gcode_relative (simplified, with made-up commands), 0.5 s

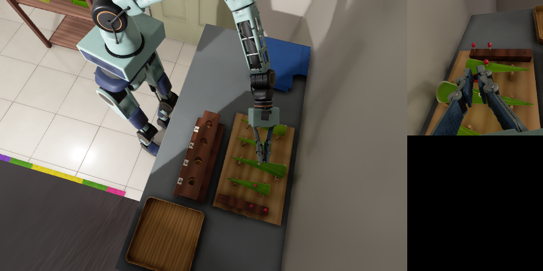R 693 -108 162, 48 -69 -54, -82 -57 0, 10. Base. Camera 578 -415 950, -14 32 -94, 87 49 4

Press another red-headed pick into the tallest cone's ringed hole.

G91 G1 X2.7 Y4.7 Z-8.3 A0.0 B0.0 C0.0 S0.0
